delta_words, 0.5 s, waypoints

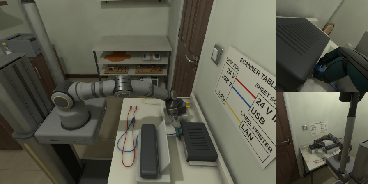R 211 681 526, 17 98 -12, -3 -12 -99, 12, tips 13 27 105, 19 51 105, 6 51 104. Base. Camera 1494, -1 59 81, 100 2 0

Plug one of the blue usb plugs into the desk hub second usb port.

R left 5 up 15 away 2 ccw 1 open 7t500496500i500505500m500504500
